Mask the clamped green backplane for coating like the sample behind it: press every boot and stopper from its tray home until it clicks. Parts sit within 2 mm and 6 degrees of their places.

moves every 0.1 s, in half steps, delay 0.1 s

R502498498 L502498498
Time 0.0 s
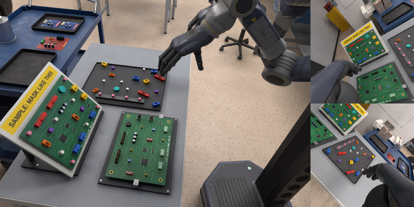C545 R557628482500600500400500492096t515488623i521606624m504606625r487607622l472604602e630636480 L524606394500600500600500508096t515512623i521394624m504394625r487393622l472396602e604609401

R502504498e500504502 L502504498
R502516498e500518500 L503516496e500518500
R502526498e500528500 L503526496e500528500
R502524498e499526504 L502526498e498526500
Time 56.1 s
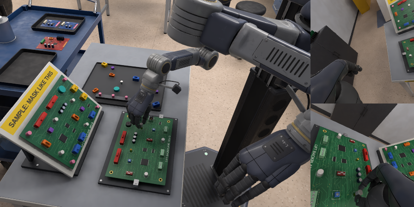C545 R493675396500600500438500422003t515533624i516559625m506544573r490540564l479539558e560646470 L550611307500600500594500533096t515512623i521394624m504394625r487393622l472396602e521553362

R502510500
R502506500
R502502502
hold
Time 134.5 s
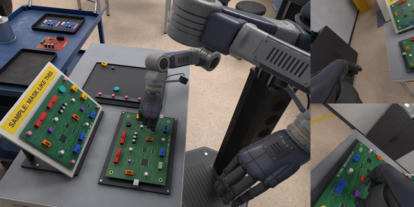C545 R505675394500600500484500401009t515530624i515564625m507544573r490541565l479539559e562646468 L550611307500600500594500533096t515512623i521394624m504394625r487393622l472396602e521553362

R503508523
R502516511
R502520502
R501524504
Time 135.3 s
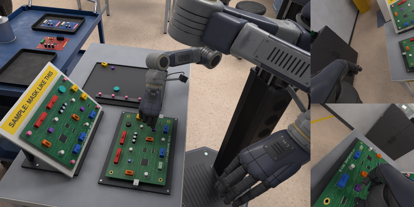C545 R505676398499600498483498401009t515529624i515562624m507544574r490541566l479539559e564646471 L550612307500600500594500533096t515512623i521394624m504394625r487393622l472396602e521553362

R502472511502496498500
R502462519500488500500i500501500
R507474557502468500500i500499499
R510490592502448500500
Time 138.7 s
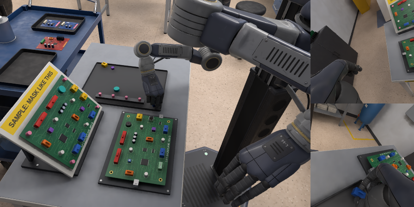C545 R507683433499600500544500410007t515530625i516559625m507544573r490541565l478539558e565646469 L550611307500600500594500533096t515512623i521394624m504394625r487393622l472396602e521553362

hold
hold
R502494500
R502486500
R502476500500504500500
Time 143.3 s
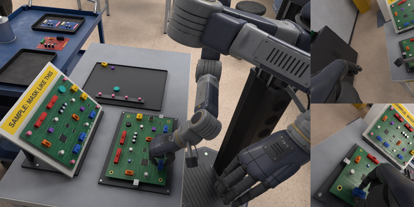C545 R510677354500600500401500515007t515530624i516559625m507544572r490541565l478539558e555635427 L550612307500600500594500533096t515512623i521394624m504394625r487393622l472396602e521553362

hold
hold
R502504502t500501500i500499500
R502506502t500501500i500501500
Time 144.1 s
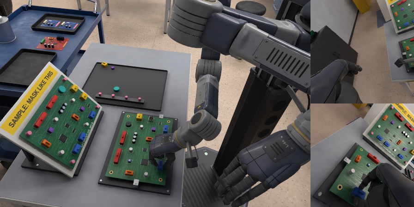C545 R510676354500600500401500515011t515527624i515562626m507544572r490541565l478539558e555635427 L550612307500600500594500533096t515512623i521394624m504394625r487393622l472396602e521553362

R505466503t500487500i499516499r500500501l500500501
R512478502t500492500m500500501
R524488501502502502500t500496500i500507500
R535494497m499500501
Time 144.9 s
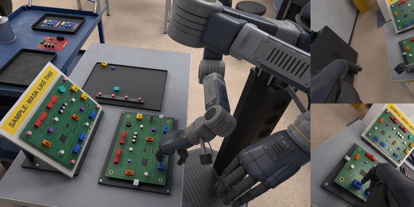C545 R519671353500600500401500515031t515515624i515579626m506544574r490541566l479539559e557634426 L550612307500600500594500533096t515512623i521394624m504394625r487393622l472396602e521553362

R502522502
R504524503
R503524505
R503520505
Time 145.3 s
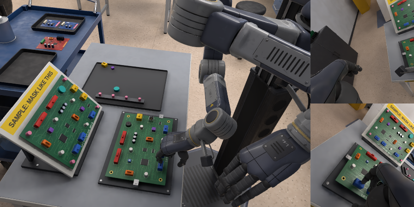C545 R519673353498600500401498515031t515515624i514579625m506544574r490541566l479539559e557634427 L550611307500600500594500533096t515512623i521394624m504394625r487393622l472396602e521553362

R501502504i501498500e506500499
R501484506
R494472517i501498500
R485468534
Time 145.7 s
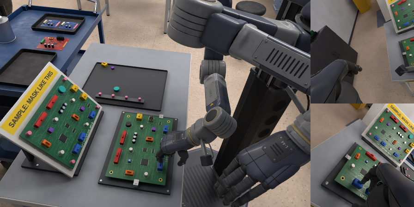C545 R518671354499600501401499515030t515515624i515578625m506544574r490541566l479539559e558635427 L550612307500600500594500533096t515512623i521394624m504394625r487393622l472396602e521553362

R466482566500496500500
R450494594500494500500i499500500
R441502608500496500500
R439504608500496500500
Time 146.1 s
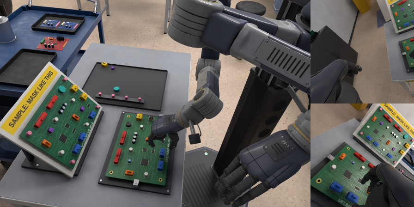C545 R508668372500600500401500512030t515515624i515578625m506544574r490541566l479539559e556642441 L550611307500600500594500533096t515512623i521394624m504394625r487393622l472396602e521553362

R441506606500494500500
R443506607500494500500
R441504606500494500500
R441504608502496500500
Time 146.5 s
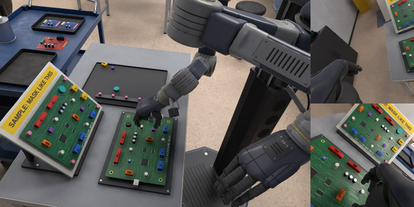C545 R495670395500600500400500507030t515515624i515578625m506544574r490541566l479539559e558646459 L550612307500600500594500533096t515512623i521394624m504394625r487393622l472396602e521553362

R441504608502496502500
R441506606500494502500
R441504606500494500500
R443504607500494500500
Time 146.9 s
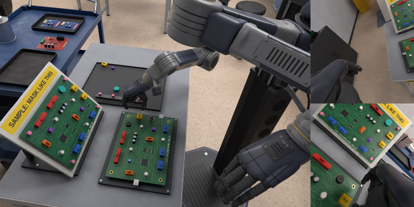C545 R482671419500600500400500503030t515515624i515578625m506544574r490541566l479539559e562646469 L550611307500600500594500533096t515512623i521394624m504394625r487393622l472396602e521553362

R443504607
R441504606500496502500
R441506606500494502500
R444508603502494500500
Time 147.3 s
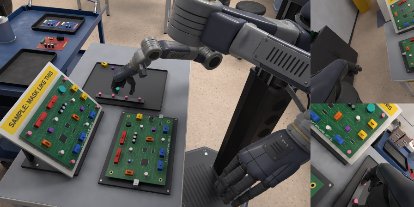C545 R469672442500600500400500499030t515515624i515578625m506544574r490541566l479539559e564646469 L550611307500600500594500533096t515512623i521394624m504394625r487393622l472396602e521553362

R454516584502496500500
R467524561
R482528535500498502500
R495526515
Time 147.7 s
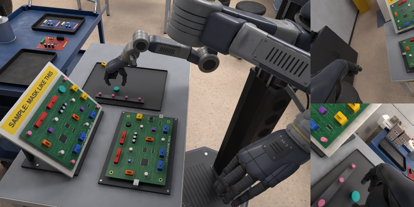C545 R461677456500600500400500497030t515515624i515578625m506544574r490541566l479539559e562646465 L550611307500600500594500533096t515512623i521394624m504394625r487393622l472396602e521553362

R501516504
hold
hold
hold
hold
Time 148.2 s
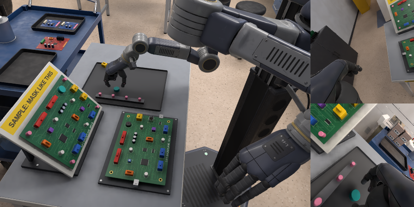C545 R461679457500600500400500497030t515515624i515578625m506544574r490541566l479539559e562646466 L550611307500600500594500533096t515512623i521394624m504394625r487393622l472396602e521553362

hold
R502500498
hold
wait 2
R504510503t500508500i500492500
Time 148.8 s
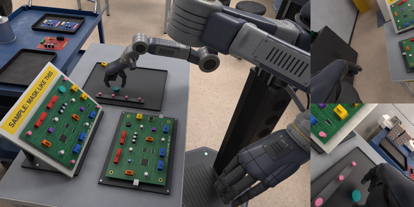C545 R461679456500600500400500497030t515515624i515578625m506544574r490541566l479539559e562646466 L550611307500600500594500533096t515512623i521394624m504394625r487393622l472396602e521553362

R505520503t500512500i500488500
R506518501t500511500i500488500
R504512501t500501500i500498500
Rt500499500i500499500m500500499
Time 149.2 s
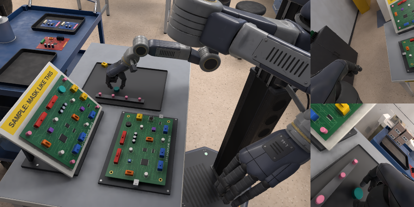C545 R462683457500600500400500497014t515526624i515567625m506544574r490541566l479539559e564646467 L550611307500600500594500533096t515512623i521394624m504394625r487393622l472396602e521553362

Rt500501500i500499500r500500499l500500499
Rt500502500
Rt500503500i500497500m500500501r500500501l500500501
Rt500501500i500499500l500500501
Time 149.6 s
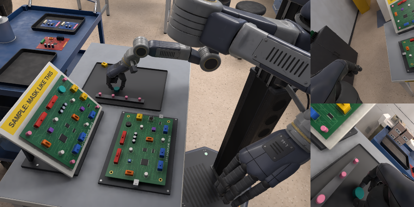C545 R462683457500600500400500497014t515526624i515566625m506544573r490540565l479539559e564646467 L550611307500600500594500533096t515512623i521394624m504394625r487393622l472396602e521553362

Rt500501500i500498500r499500500
Rt500502500m500500499l500500499
hold
Ri500498499r500500499
Ri500497499m500500499
R502494500
R502486500i500498500
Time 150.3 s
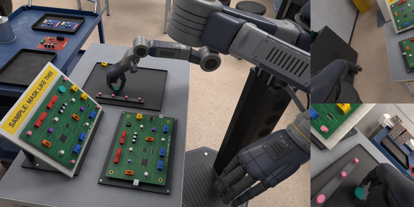C545 R462683457500600500400500497012t515527625i515565625m506544573r490540565l479539559e564646467 L550611307500600500594500533096t515512623i521394624m504394625r487393622l472396602e521553362

R503470496
R505458487
R516452454
R529454418
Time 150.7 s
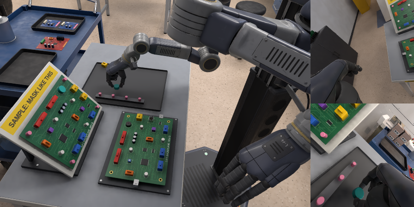C545 R462676454500600500400500497012t515527625i515565626m506544572r490540565l479539559e563646467 L550611307500600500594500533096t515512623i521394624m504394625r487393622l472396602e521553362

R538468398
R540482388
R540490386t500502499
R538490385500500498500
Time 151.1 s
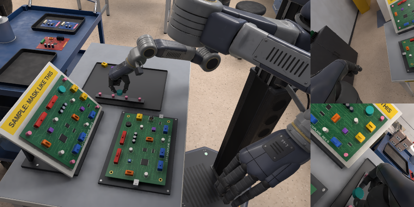C545 R470670431499600500400499497012t515527625i515565626m506544572r490540565l479539559e561646466 L550611307500600500594500533096t515512623i521394624m504394625r487393622l472396602e521553362

R538490387e478498457
R537492391t500502500e483496452
R533506409
R524518435
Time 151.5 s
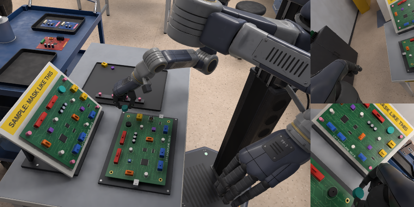C545 R477669410500600501400500497012t515527624i515565626m506544572r490540565l479539559e558646459 L550611307500600500594500533096t515512623i521394624m504394625r487393622l472396602e521553362

R515526466
R507526487
R502518498
hold
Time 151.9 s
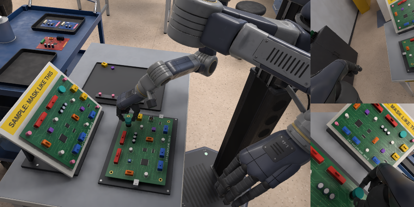C545 R480674400500600501400500497012t515527624i515565626m506544572r490540565l479539559e557646457 L550612307500600500594500533096t515512623i521394624m504394625r487393622l472396602e521553362

hold
hold
R501498504
R501500506
R499506506
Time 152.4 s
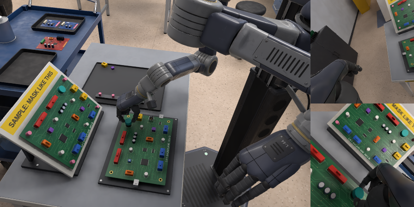C545 R480675400500600500400500497012t515527625i515565626m506544572r490540565l479539559e557646457 L550612307500600500594500533096t515512623i521394624m504394625r487393622l472396602e521553362

R499510504
R502510502
R504510501500500502500
R502508500
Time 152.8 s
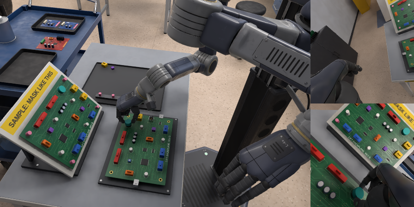C545 R480677400500600500400500497012t515527625i515565626m506544572r490540565l479539559e557646458 L550611307500600500594500533096t515512623i521394624m504394625r487393622l472396602e521553362

R502506502
hold
hold
hold
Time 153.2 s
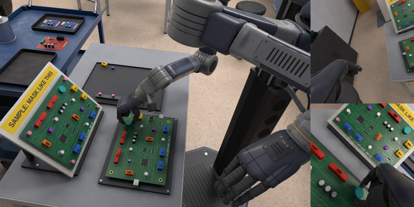C545 R480678400499600500400500497013t515527625i515565626m506544572r490540565l479539559e558646459 L550612307500600500594500533096t515512623i521394624m504394625r487393622l472396602e521553362

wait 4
R500500502t500501500i500499500
R500502502t499500500i500499500
Rt500499500i500502500
R502498502t500497500i500503500
R502488502t500496500i500505500
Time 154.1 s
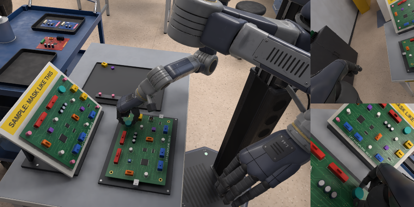C545 R480678401500600500400500497014t515525625i515566626m506544572r490540565l479539559e558646459 L550612307500600500594500533096t515512623i521394624m504394625r487393622l472396602e521553362

R504480503t500495500i500507500m500500501
R506480501498500500500t500497500r500500501l500500501
R510486502t500499500i499502500m500500502
R520492502
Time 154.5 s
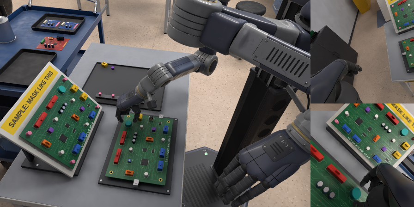C545 R480675401500600500400500497022t515521625i515573626m506544573r490540565l478539559e558646459 L550612307500600500594500533096t515512623i521394624m504394625r487393622l472396602e521553362

R528496502
R528498504
R523500505
R514508503
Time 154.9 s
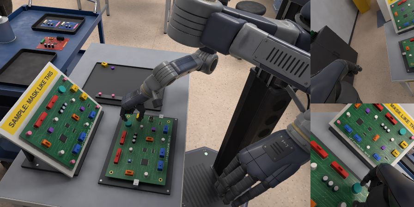C545 R485674401500600500400500497022t515521625i515572626m506544574r490540566l478539560e559646462 L550611307500600500594500533096t515512623i521394624m504394625r487393622l472396602e521553362

R506516501
R504522501
R504526501
Ri501500500
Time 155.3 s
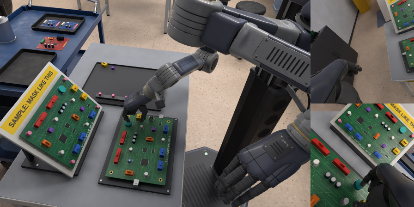C545 R486676401498600499400498497022t515521625i514572625m506544574r490540566l478539560e560646463 L550611307500600500594500533096t515512623i521394624m504394625r487393622l472396602e521553362

Ri501501500
R504506503
R504486503
R498470508i501500501
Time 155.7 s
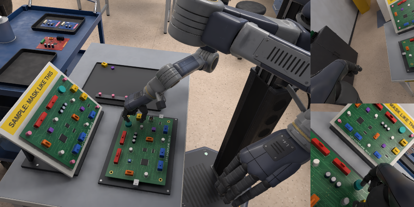C545 R486676401499600499400499497022t515521625i515573625m506544574r490540566l478539560e559646463 L550612307500600500594500533096t515512623i521394624m504394625r487393622l472396602e521553362

R494458521500498498500
R482468559500492500500i500499500
R468482597500486500500
R460496616500484500500
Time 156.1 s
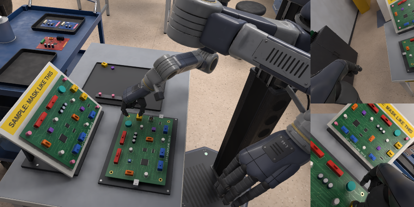C545 R483669410499600500400499493022t515521625i516572626m506544574r490540566l478539560e561646467 L550612307500600500594500533096t515512623i521394624m504394625r487393622l472396602e521553362

R457502618500484500500
R458506616500486500500
R458506614500486500500
R460504614500484500500
